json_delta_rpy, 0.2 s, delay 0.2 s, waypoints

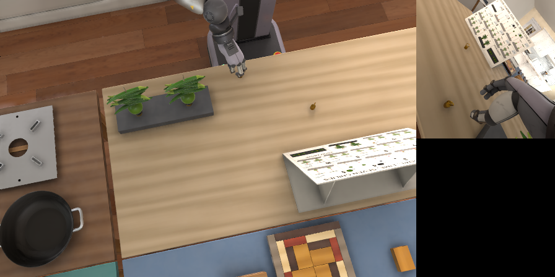R 444 -194 109, 0 0 -100, 94 35 0, 34, tips 13 16 105, 20 62 105, 5 63 105, -9 34 55. Base. Camera 986 -353 1109, -31 3 -95, 19 98 -3

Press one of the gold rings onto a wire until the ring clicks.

{"arm": {"position": {"x": -7.9, "y": 15.0, "z": -46.6}, "rotation": {"roll": 0.2, "pitch": -0.1, "yaw": 0.5}, "grip": 0.43, "thumb": {"thumb_x": 0.1, "thumb_y": -0.2, "thumb_z": 0.0}, "middle": {"middle_x": 0.0, "middle_y": 0.5, "middle_z": 0.2}, "ring": {"ring_x": -0.1, "ring_y": 0.8, "ring_z": -0.6}}, "base": {"forward": 0.3, "left": 0.0, "turn_left": 0.0}}
